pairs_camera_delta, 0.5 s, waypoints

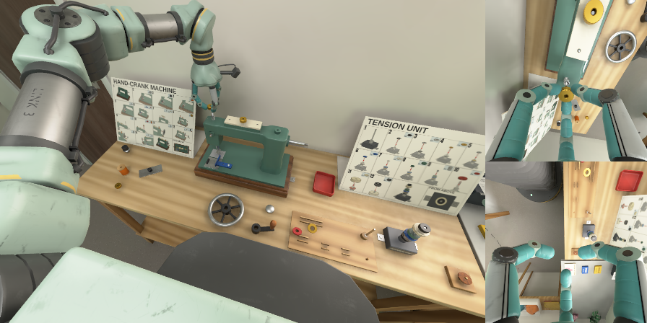R 411 113 291, 0 63 78, 72 -54 43, 40, tips 0 -28 133, 24 14 133, -24 14 133. L -108 -192 661, 1 63 77, 48 68 -56, 20, tips 0 18 146, 15 -9 146, -17 -9 146. Base. Head 16 51. Camera 694, 0 -63 -77

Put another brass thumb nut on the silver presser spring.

R: position x=+0 y=+0 z=+0 grip=+1 thumb thumb_x=+0 thumb_y=+0 thumb_z=+0 index index_x=+0 index_y=+0 index_z=+0 middle middle_x=+0 middle_y=+0 middle_z=-1 | L: position x=+1 y=+10 z=+11 grip=-14 thumb thumb_x=+0 thumb_y=-8 thumb_z=-3 index index_x=-10 index_y=+6 index_z=-5 middle middle_x=+11 middle_y=+6 middle_z=-6 | base forward=+0 left=+0 turn_left=+0.0
